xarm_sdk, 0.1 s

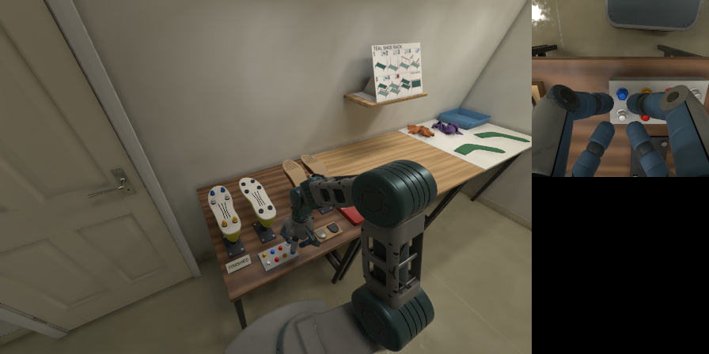R 365 -142 105, 0 0 -100, 67 75 0, 27, tips 0 -23 157, 23 0 157, 0 23 157, -23 0 157. Base. Camera 18 130 794, 71 -30 -64, -39 -92 0
arm.set_servo_cartesian([364.6, -142.4, 104.8, 180.0, 0.0, 138.3])
arm.set_gripper_position(143)
arm.move_thumb(0.0, -23.2, 157.5)
arm.move_index(22.7, 0.0, 157.4)
arm.move_middle(0.0, 22.8, 157.4)
arm.move_ring(-22.7, 0.0, 157.0)
base.move(0.0, 0.0, 0.0)

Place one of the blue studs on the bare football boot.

arm.set_servo_cartesian([365.9, -141.3, 82.4, 180.0, -0.1, 138.2])
arm.set_gripper_position(146)
arm.move_thumb(0.0, -22.6, 157.6)
arm.move_index(23.2, 0.0, 157.3)
arm.move_middle(0.0, 23.3, 157.4)
arm.move_ring(-23.1, 0.0, 157.1)
